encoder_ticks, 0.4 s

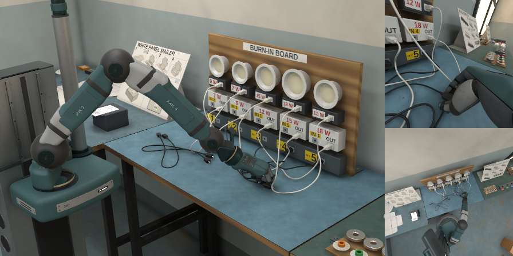R joints -45 36 103 -7 46, 493 490 15, -10 52 -85, 98 18 0, 14, tips 15 26 124, 15 67 125, 6 43 74. Torso joints 473. Base. Camera 1378 -687 802, -66 65 -38, 71 70 -5
1531,2459,3222,1973,2571,14,15,26,124,15,67,125,6,43,74,473,0,0,2048

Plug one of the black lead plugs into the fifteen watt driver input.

1531,2455,3228,1971,2571,15,14,27,125,15,65,125,7,43,74,473,0,0,2048
